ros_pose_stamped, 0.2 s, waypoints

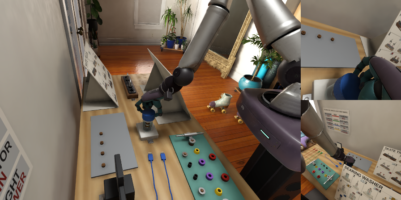R 449 -176 111, -1 0 -100, 94 -34 -1, 33, tips 15 14 112, 16 79 111, 7 45 63, -10 43 56, -22 41 51. Base. Camera 497 379 562, -7 -83 -56, -100 3 8
pose: {position: {x: 0.4490, y: -0.1758, z: 0.1105}, orientation: {x: -0.820, y: -0.573, z: 0.004, w: 0.003}}
gripper: {position: 0.0334}
thumb: {thumb_x: 0.0153, thumb_y: 0.0137, thumb_z: 0.1115}
index: {index_x: 0.0155, index_y: 0.0789, index_z: 0.1111}
middle: {middle_x: 0.0066, middle_y: 0.0452, middle_z: 0.0629}
ring: {ring_x: -0.0100, ring_y: 0.0426, ring_z: 0.0557}
little: {little_x: -0.0217, little_y: 0.0415, little_z: 0.0510}
base: {forward: 0.0000, left: 0.0000, turn_left: 0.000}

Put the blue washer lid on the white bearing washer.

pose: {position: {x: 0.4491, y: -0.1758, z: 0.1074}, orientation: {x: -0.820, y: -0.573, z: 0.004, w: 0.002}}
gripper: {position: 0.0179}
thumb: {thumb_x: 0.0163, thumb_y: 0.0265, thumb_z: 0.1095}
index: {index_x: 0.0173, index_y: 0.0665, index_z: 0.1080}
middle: {middle_x: 0.0066, middle_y: 0.0452, middle_z: 0.0628}
ring: {ring_x: -0.0103, ring_y: 0.0425, ring_z: 0.0555}
little: {little_x: -0.0213, little_y: 0.0415, little_z: 0.0511}
base: {forward: -0.0001, left: 0.0000, turn_left: 0.000}
